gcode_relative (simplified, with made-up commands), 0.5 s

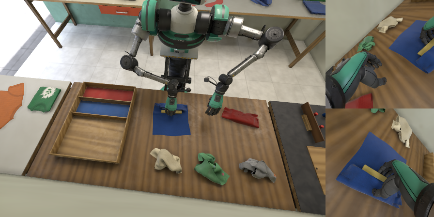R 423 -1 28, -22 0 -98, 98 3 -22, 55, tips 15 11 124, 21 81 126, 4 81 126, -13 81 122, -28 82 109. L 438 228 112, -1 -9 -100, -98 18 0, 40, tips 14 -19 125, 21 -74 126, 4 -74 125, -13 -74 121, -28 -77 109. Base. Camera 931 -22 962, -47 -5 -88, -12 99 1

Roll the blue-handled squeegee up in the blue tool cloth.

T1 G91 G1 X7.0 Y-0.9 Z0.1 A0.1 B3.6 C0.2 S38.3
T1 M100 (thumb) -0.1 3.7 -0.6
T1 M100 (index) 0.0 -1.5 -0.9
T1 M100 (middle) -0.1 1.0 -0.8
T1 M100 (ring) -0.1 1.3 -0.8
T1 M100 (little) -0.2 -2.8 0.1
T2 G91 G1 X0.0 Y0.0 Z0.0 A0.0 B0.0 C0.0 S39.8
